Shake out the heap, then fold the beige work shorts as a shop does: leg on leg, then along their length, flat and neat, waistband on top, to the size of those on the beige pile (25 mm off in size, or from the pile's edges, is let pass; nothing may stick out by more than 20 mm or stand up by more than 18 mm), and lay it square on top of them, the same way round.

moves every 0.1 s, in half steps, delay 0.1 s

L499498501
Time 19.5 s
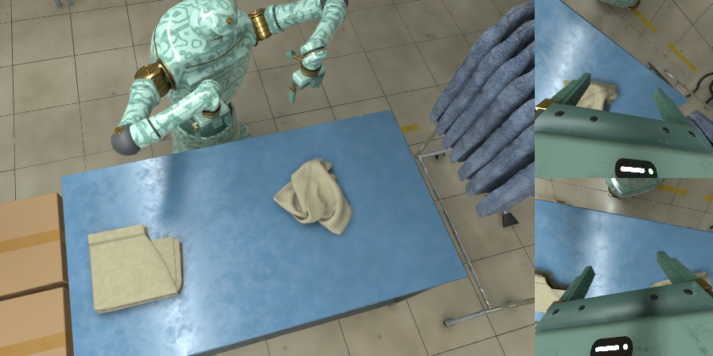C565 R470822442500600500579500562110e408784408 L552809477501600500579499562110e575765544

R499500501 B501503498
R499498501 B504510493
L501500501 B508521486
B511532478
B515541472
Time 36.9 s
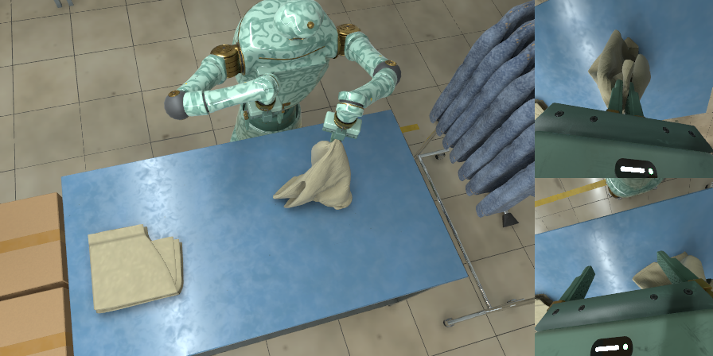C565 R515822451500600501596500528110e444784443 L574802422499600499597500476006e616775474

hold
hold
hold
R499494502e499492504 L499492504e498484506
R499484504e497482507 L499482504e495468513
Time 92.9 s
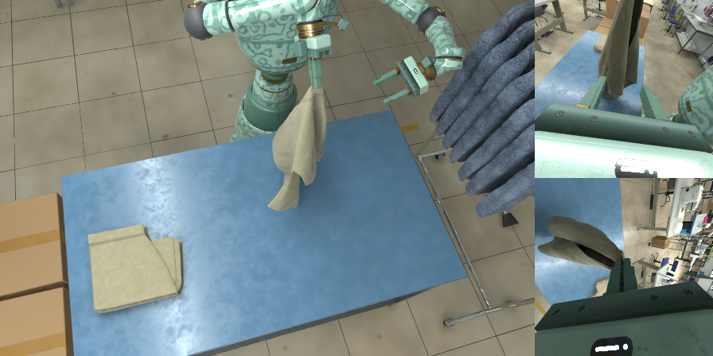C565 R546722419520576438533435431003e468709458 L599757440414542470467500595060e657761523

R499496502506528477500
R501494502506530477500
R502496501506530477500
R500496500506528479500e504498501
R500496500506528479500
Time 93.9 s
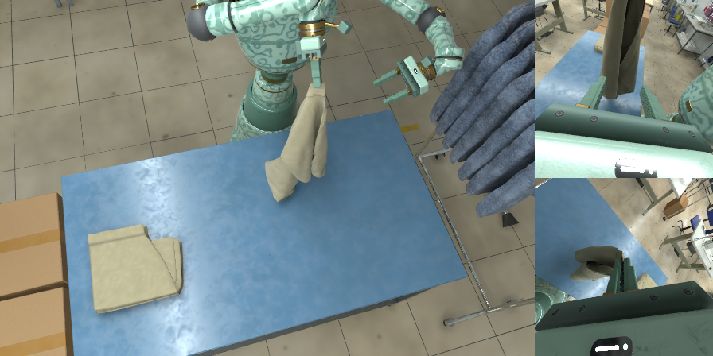C565 R547722419519576438468445422003e470709457 L599757440414542470467500595060e657761523

R502496501505526481500
R501496502505526481500e501492504
R499496502505524481500
R499496502505524481500e497494503
R499496502505522483500
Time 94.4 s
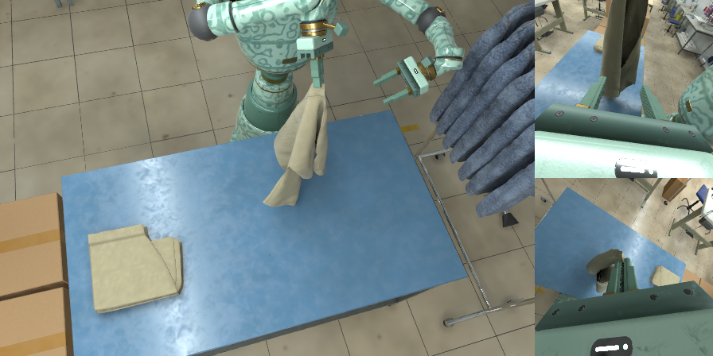C565 R547721418519577438442458430003e471709458 L599757440414542470467500595060e657762523

R499496502503522482500
R500496500503522482500
R500496500504520485500e501492504
R499496502504520485500
R499496502504518485500
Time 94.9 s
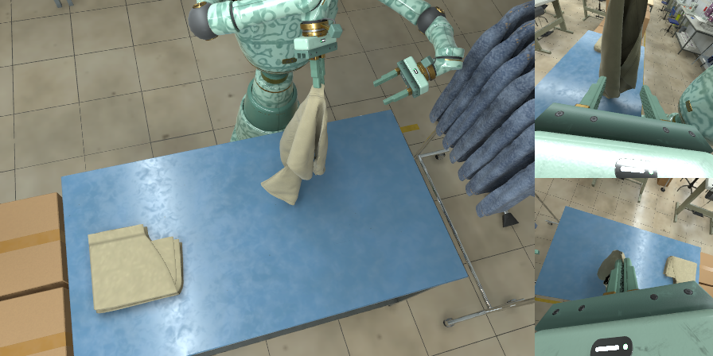C565 R547721418518576438424471442003e471709458 L599757440414542470467500595060e657762523

R499496502504518487500
R500496500504516487500
R501496502502516486500
R499498502501514488500
R499498502503512490500e499494504
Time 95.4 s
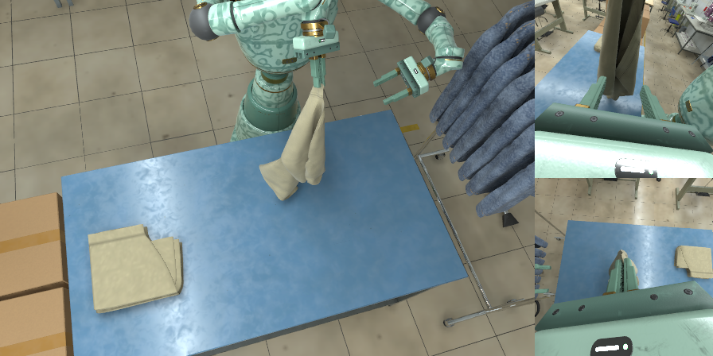C565 R548720418518576438413483454003e471709458 L599757440414542470467500595060e657761523

R499498502502508494500
R499496502
hold
hold
hold
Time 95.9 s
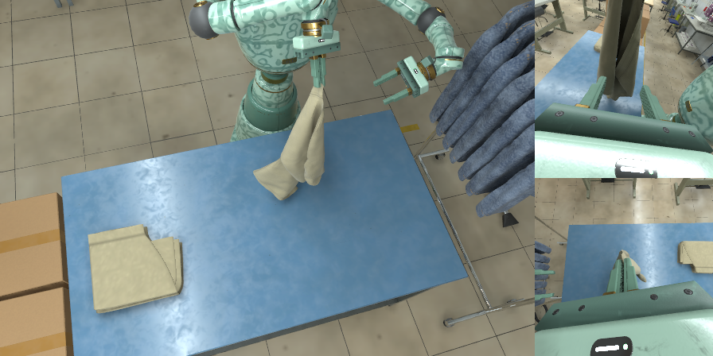C565 R548720418518576438410487458003e471708458 L599757440414542470467500595060e657762523

hold
hold
hold
hold
hold
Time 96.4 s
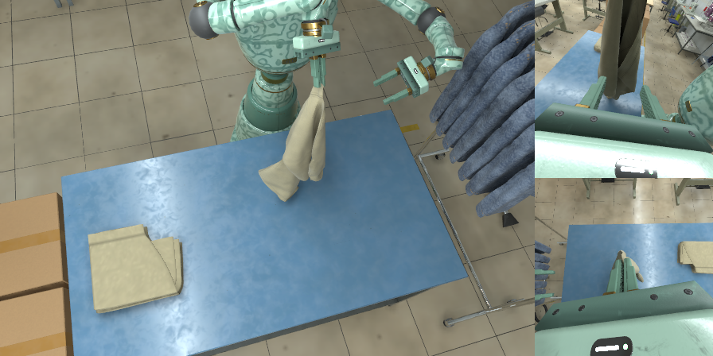C565 R548720418518576438410487458003e471708458 L599757440414542470467500595060e657762523

hold
hold
hold
hold
hold
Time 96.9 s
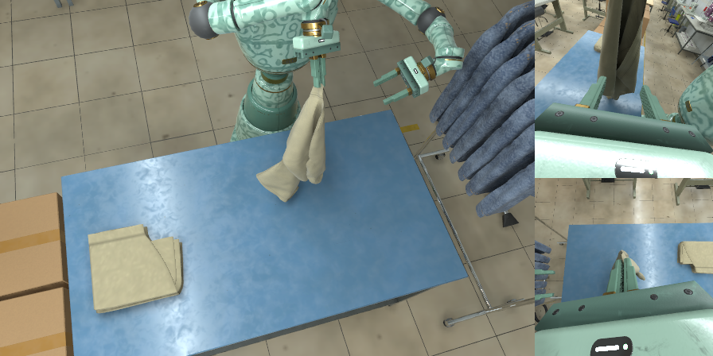C565 R548720418518576438410487458003e471708458 L599757440414542470467500595060e657762523

hold
hold
hold
hold
hold
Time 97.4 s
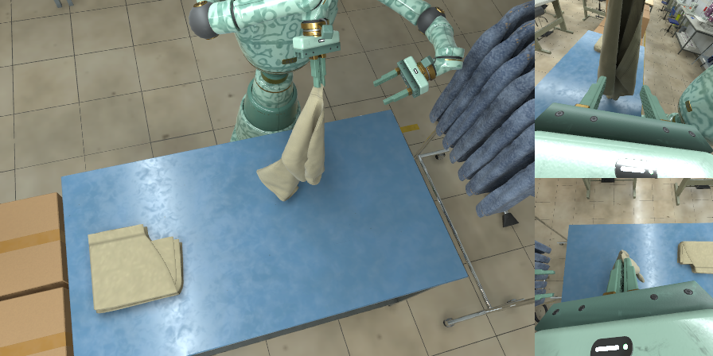C565 R548720418518576438410487458003e471708458 L599757440414542470467500595060e657762523

hold
hold
hold
hold
hold
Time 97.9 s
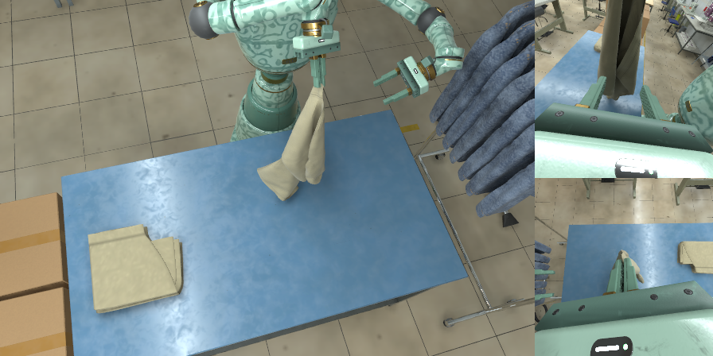C565 R548720418518576438410487458003e471708458 L599757440414542470467500595060e657762523

hold
hold
hold
hold
hold
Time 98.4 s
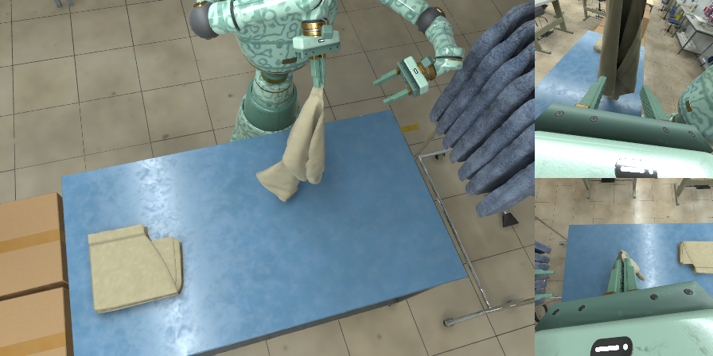C565 R548720418518576438410487458003e471708458 L599757440414542470467500595060e657762523

hold
hold
hold
hold
hold
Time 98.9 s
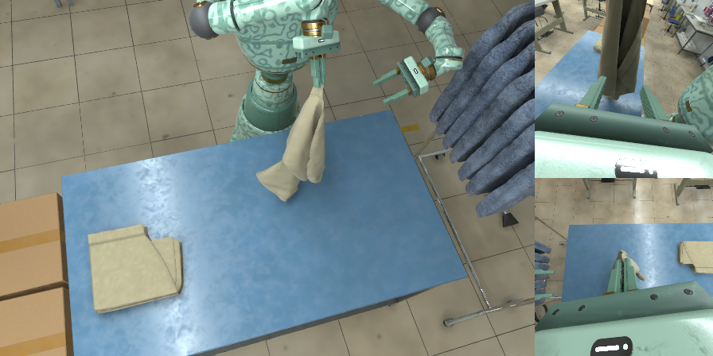C565 R548720418518576438410487458003e471708458 L599757440414542470467500595060e657762523

hold
hold
hold
hold
hold
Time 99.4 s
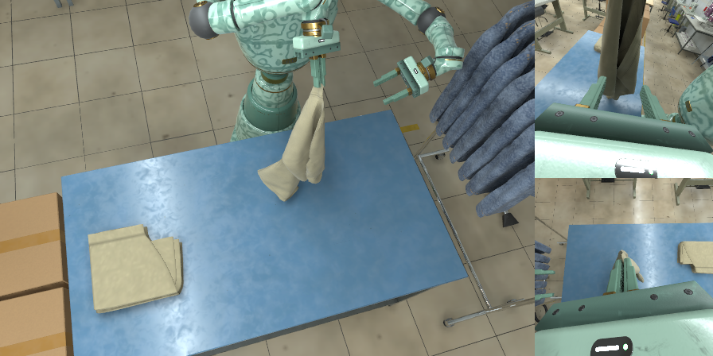C565 R548720418518576438410487458003e471708458 L599757440414542470467500595060e657762523

hold
hold
hold
hold
hold
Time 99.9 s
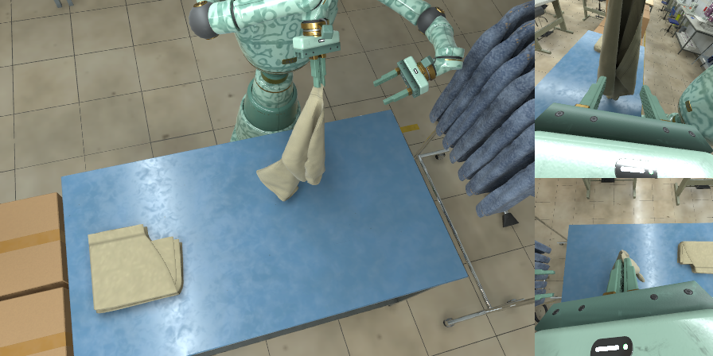C565 R548720418518576438410487458003e471708458 L599757440414542470467500595060e657762523

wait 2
B502500500
B507500500
B512500501
B516500501
B519500501
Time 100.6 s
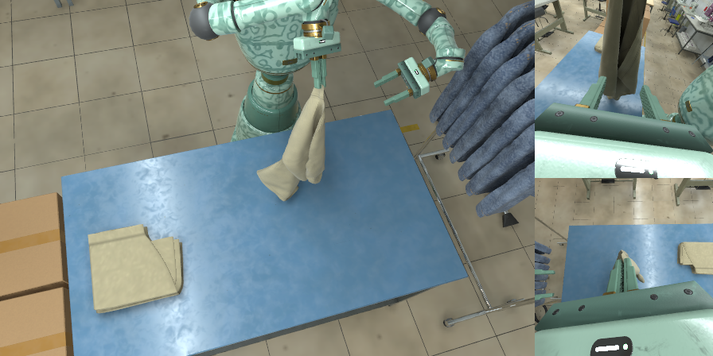C565 R548720416518576438410487458003e472708456 L600757438414542470467500594060e657762520

B522500501
B524501501
B524501501
B523500501
B521500502
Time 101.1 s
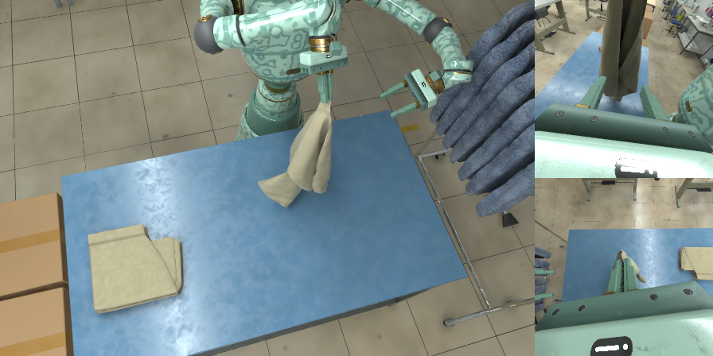C565 R552720404518576438411487457003e476708444 L604757427414542470467500594060e661762510

B517500501
B513500501
B508500500
hold
hold
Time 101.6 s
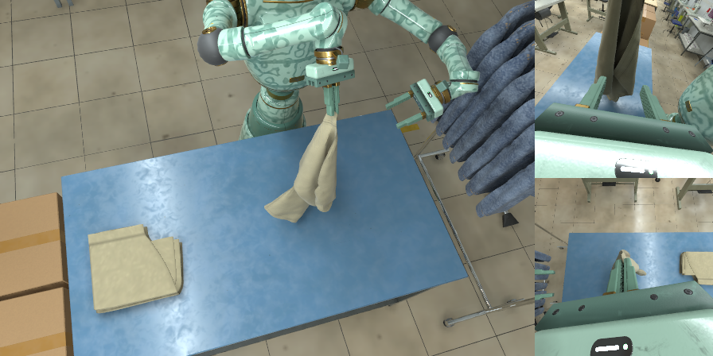C565 R555720396518576438411487457003e479708436 L607757419414542470467500594060e663762502

hold
hold
hold
hold
hold
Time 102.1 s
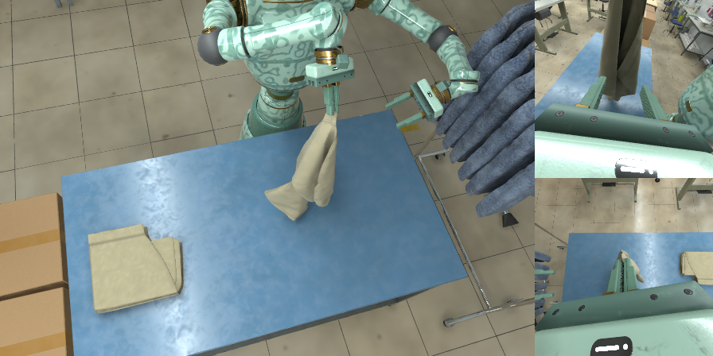C565 R555720397518576438411487457003e478708436 L606757419414542470467500594060e663762502

hold
hold
hold
hold
hold
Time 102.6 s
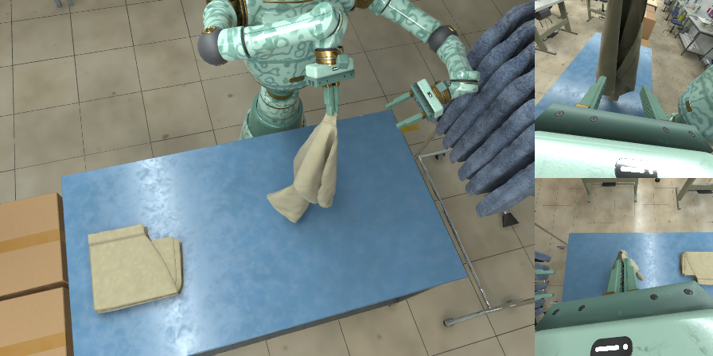C565 R555720397518576438411487457003e479708436 L606757419414542470467500594060e663762502

hold
hold
hold
hold
hold
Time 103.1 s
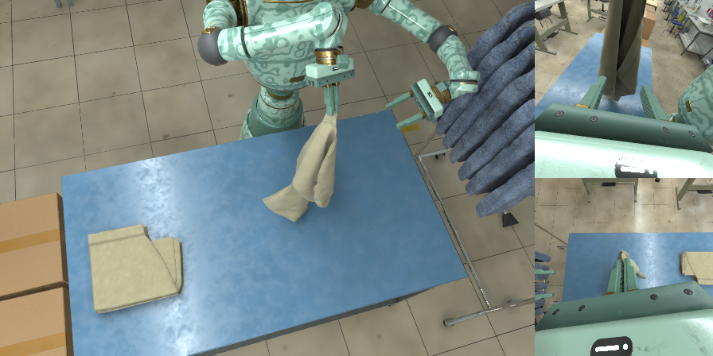C565 R555720397518576438411487457003e479708436 L606757419414542470467500594060e663762502

hold
hold
hold
hold
hold
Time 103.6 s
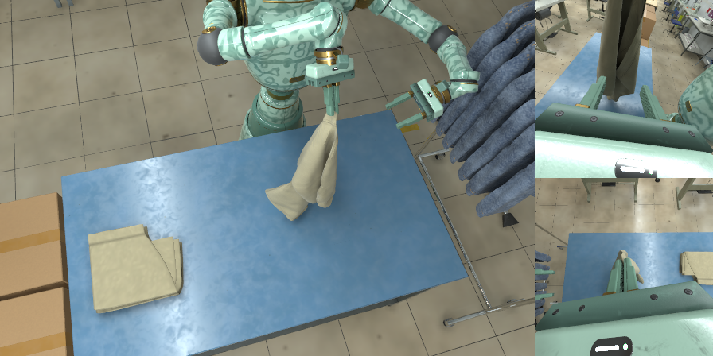C565 R555720397518576438411487457003e479708436 L606757419414542470467500594060e663762502

hold
hold
hold
hold
hold
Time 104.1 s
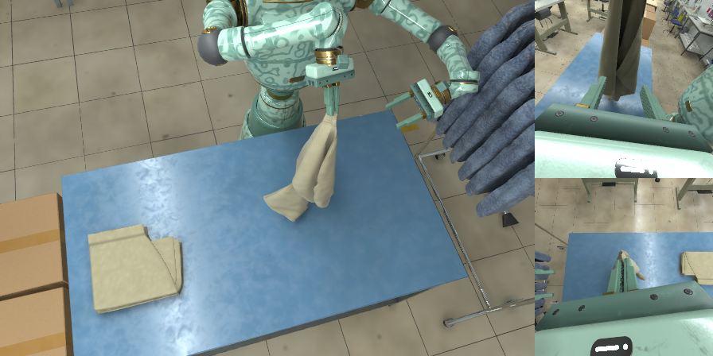C565 R555720397518576438411487457003e479708436 L606757419414542470467500594060e663762502

hold
hold
hold
hold
hold
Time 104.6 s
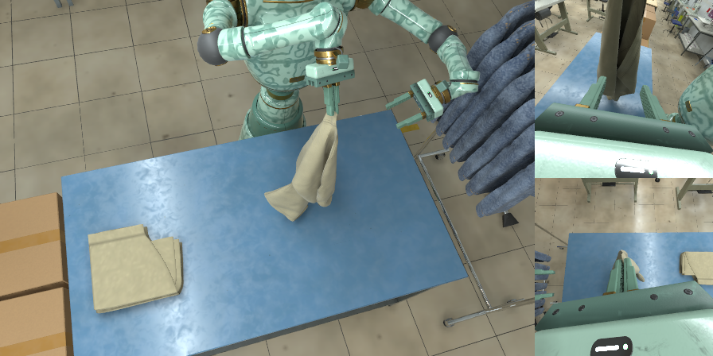C565 R555720397518576438411487457003e479708436 L606757419414542470467500594060e663762502

hold
hold
hold
hold
L501502504497504495500
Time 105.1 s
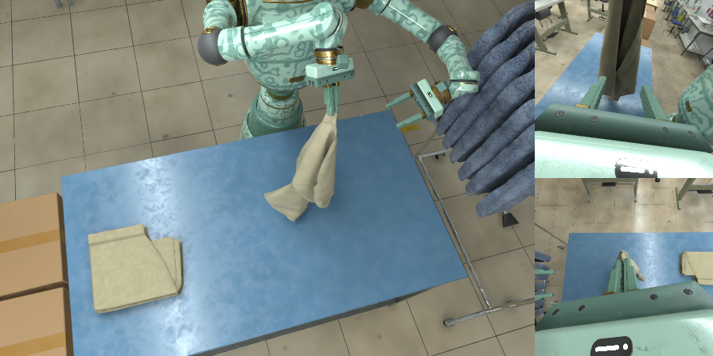C565 R555720397518576438411487457003e479708436 L606757419414542470467500594060e663762502

L502504507496508493500
L504504507495510490500
R501498502 L506506508495512488500
R512498510 L505506510494514486500
R522496519 L507506512492516485500
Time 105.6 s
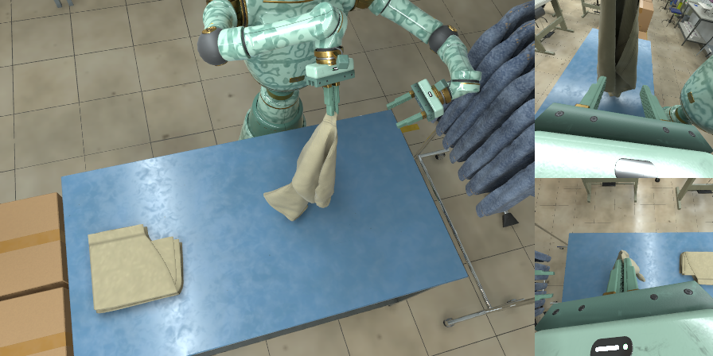C565 R555720397518576438411487457003e479708436 L607758420416547474474506596060e663760501

R534496526 L507508512492518485500
R543496531 L509508513492518483500
R550496535 L509510513491518481500
R552496538e543480517 L511512513489520480500
R553496540e544478521 L511510513489522480500
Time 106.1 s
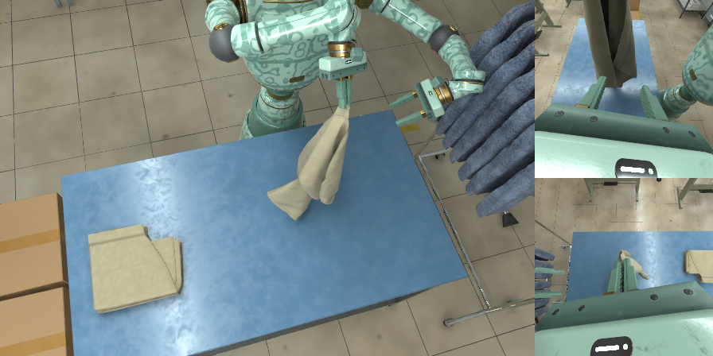C565 R565720403518576438411486457003e487706438 L610761423420558483491516598060e662758499

R552496538 L511510513489522480500
R550496535 L511512513490522478500
R546496534 L513512514490524476500
R537496529 L513512514488524476500
R527498522 L513512514488524478500
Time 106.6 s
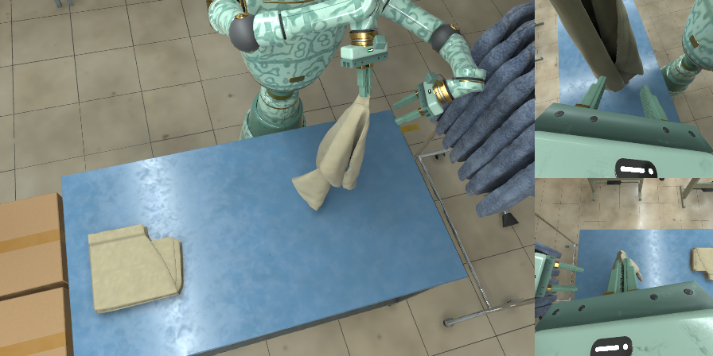C565 R578720412518577438411486457003e499702443 L613764426430571493515525596060e661754496

R506512508 L513512514488524476500
R487528496 L515512515488524476500
R474540490 L513512512488524476500
R470544487 L515512513488526476500
R468548487 L515512513488526476500
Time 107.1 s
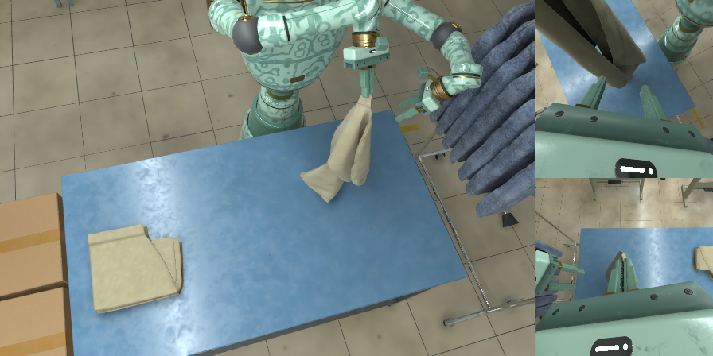C565 R579725414518576438411487457003e499704442 L617768430445584498541529586060e661752495

R466552488 L515512513488524476500
R463554485 L515510513488524476500
R459556484e452526480 L515510513488524476500
R455558483e449526481 L515510513488524478500
R451558482 L514510510488524478500
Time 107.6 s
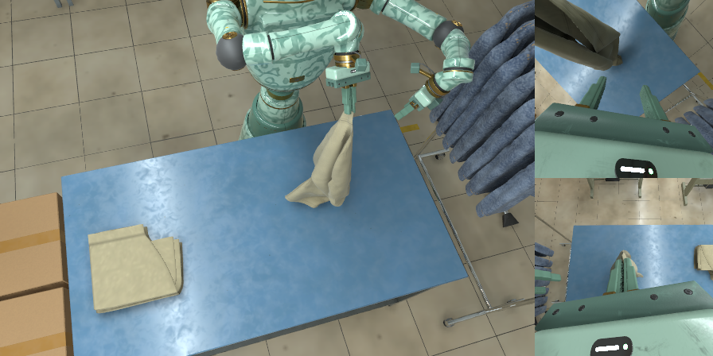C565 R570739409518576438411486457003e489712435 L622771433465594499566526571060e661750496

R448560479 L514508510488524478500
R446558476 L514510510490522478500
R443556475 L514508510491520481500
R441556475 L514508508491520481500
R437556474 L512506508491520481500
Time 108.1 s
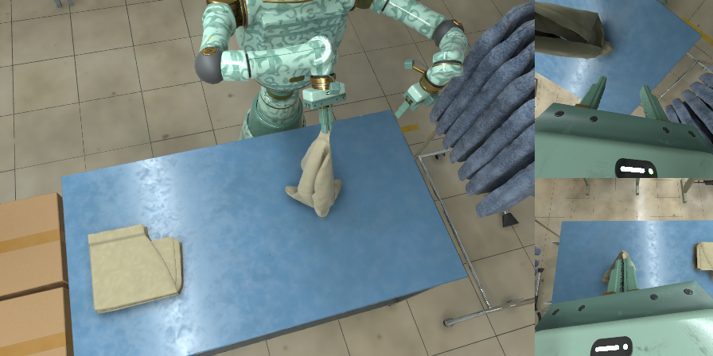C565 R556755403518576438411486457003e474722431 L625773435483598494583517553060e662751498

R434558471502500501500 L510506507491518481500e507494510
R432556470 L510506507492516483500e510488515
R432554470 L510504507492516485500
R432550470 L509504507493514488500
R430550469 L509504507493512488500
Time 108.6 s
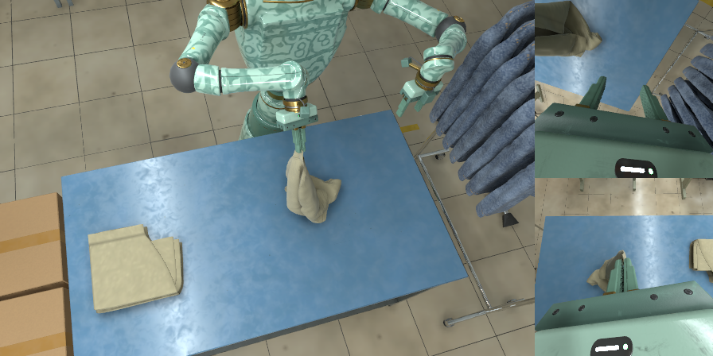C565 R539770394518576438411487457003e456733432 L629775437497599488593507537060e664750501

R430548468 L507504504495512488500
R432548468 L505502504496510491500
R434544471503506497500 L503500503497506495500
R434542471506510493500
R434540471507514491500
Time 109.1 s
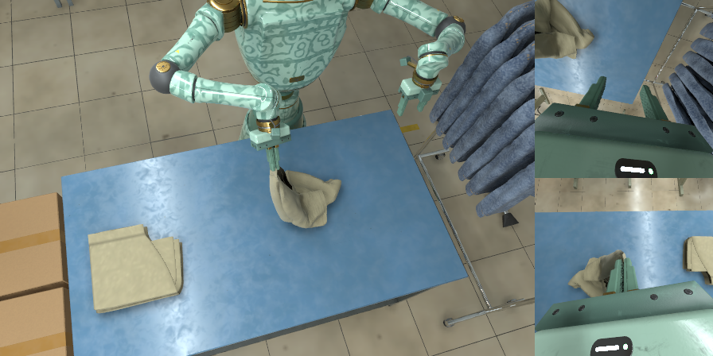C565 R521784385518577439410488459003e440743438 L630776438505598483596500528060e665751502

R435538471507514491500
R437536472507512491500
R441534473506512493500
R443530473506512493500 L499500502
R447528474506512493500
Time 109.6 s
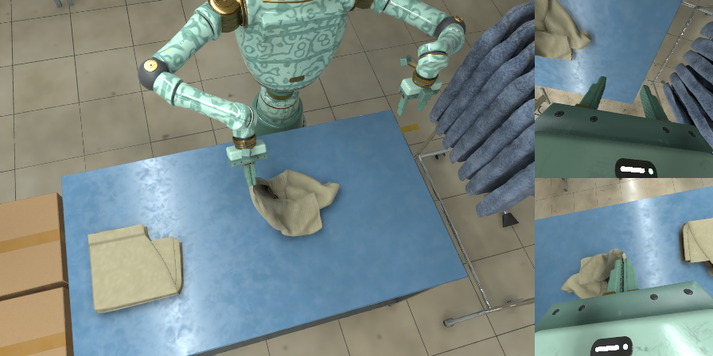C565 R504794377517579442405497469003e431749444 L630776438505598483596500527060e665751502

R451524476506510493500
R454522479504510495500
R457518482504508495500
R465516486503508497500
R478508490
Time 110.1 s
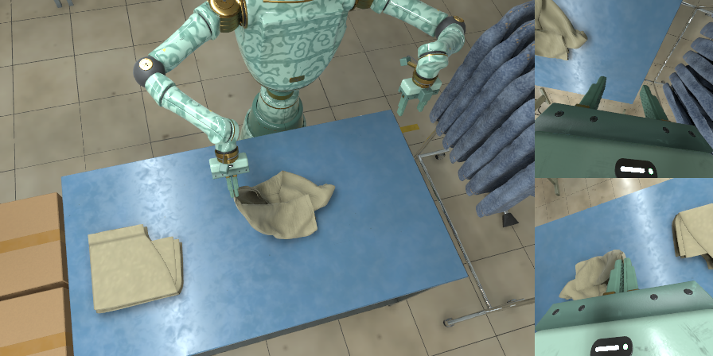C565 R491801371516581444403504477003e427752448 L630776438505598483596500527060e665751502

hold
R499500502500500500500
hold
hold
R500498500 E499501
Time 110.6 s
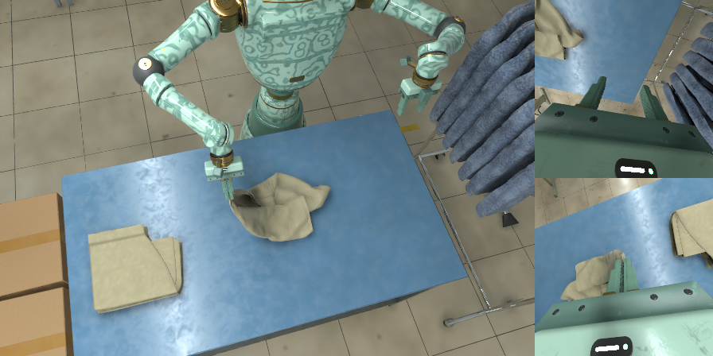C565 R489803370516582445402505479003e426752449 L630776438505598483596500527060e665751502

E493515
E483535
E476548
E479542
hold
hold
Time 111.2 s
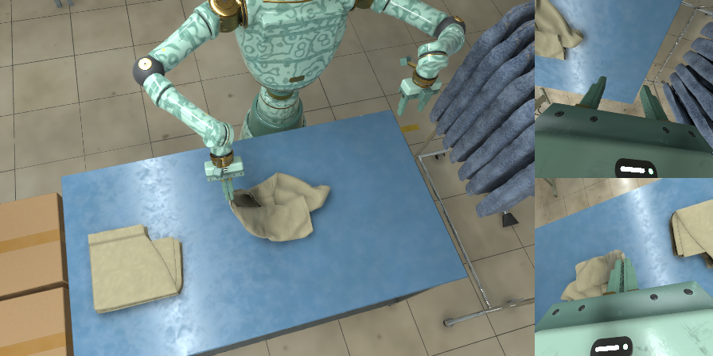C565 R489803369516582445402505479003e426752449 L630776438505598483596500527060e665751502

hold
hold
hold
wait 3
R500496502 L500502502e504494503
L500508500e505488505
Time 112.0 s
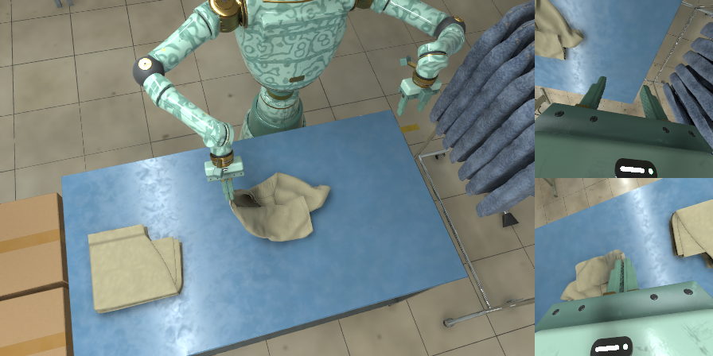C565 R489803369516582445402505479003e426752449 L630776438505598483596500527060e665751502

Re498502500 L500512500e507488507
Re498504498 L500516500e507494505
Re496514497 L500522502e507502505
Re496520499 L500528500e506510503
Re496522497 L500530500e506516503
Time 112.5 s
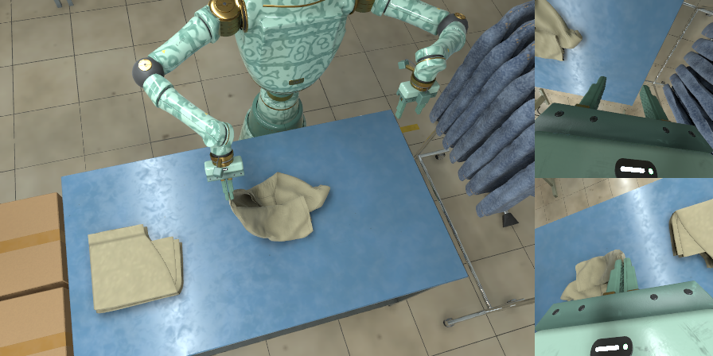C565 R489803370516582445402505479003e426754449 L630781438505599483596500528060e666750503

R498496500e496524497 L500536502e506520501
Re496526497 L500538502e506524501
Re499526496 L500540500e506526499
Re499528496 L500542500e506530499
Re499530494 L500544502e506534499
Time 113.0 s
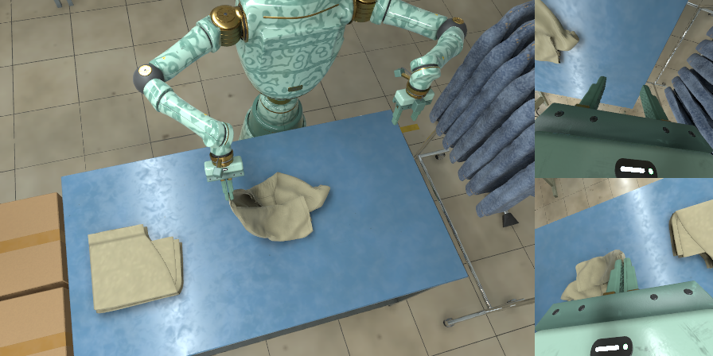C565 R489802369516582444402505479003e425760448 L630791438505598483596500528060e668756504

Re499528494 L500542500e506532499
Re499530494 L500544502e507534497
R500498500e499530492 L500540502e507534497
Re501532492 L500540502e507536495
Re501530492 L500538500e505534495
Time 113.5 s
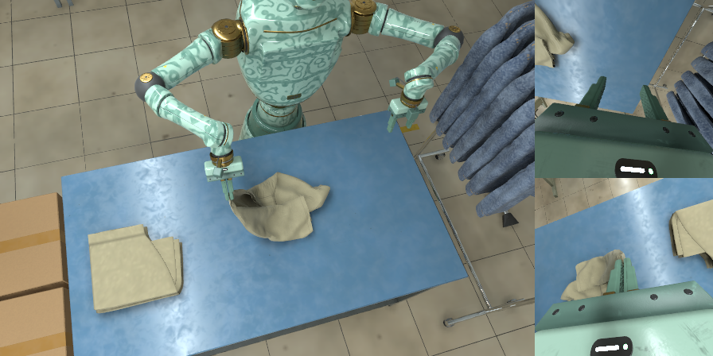C565 R489802370516582445402505479003e424769446 L630803438505598483596500528060e670765504

Re501526492 L500534500e505528497
R500498500e501522492 L500528502e504522499
Re501520492 L499526504e504522499
R500500500 L500520502e503520496
L500516502e502514498
